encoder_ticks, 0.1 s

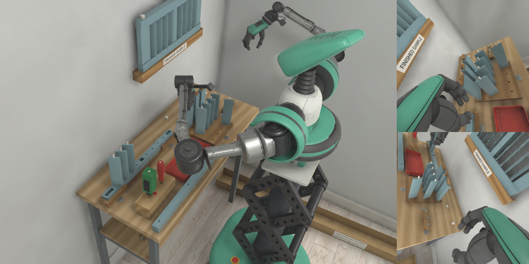R joints 101 97 -84 93 117 -79 -49, 398 -480 318, 0 0 -100, 70 72 0, 37, tips 14 21 124, 24 73 125, 6 74 126, -10 40 66, -22 39 60. L joints 78 46 -68 109 87 -67 -5, 456 47 259, -2 0 -100, -43 90 1, 16, tips 15 -31 124, 24 -63 125, 7 -63 125, -10 -40 67, -22 -39 60. Torso joints 327. Base. Camera -171 1174 1291, 33 -66 -68, -86 -50 6
3197,3146,1095,3105,3382,1144,1496,37,14,21,124,24,73,125,6,74,126,-10,40,66,-22,39,60,2931,2566,1273,3283,3037,1285,1995,16,15,-31,124,24,-63,125,7,-63,125,-10,-40,67,-22,-39,60,327,0,0,2048

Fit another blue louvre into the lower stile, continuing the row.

3197,3146,1095,3104,3383,1145,1495,38,14,21,124,24,73,125,6,74,126,-10,40,66,-21,39,60,2938,2486,1250,3294,2977,1286,2072,16,15,-31,124,24,-63,125,6,-63,125,-10,-40,67,-21,-39,60,327,0,0,2048
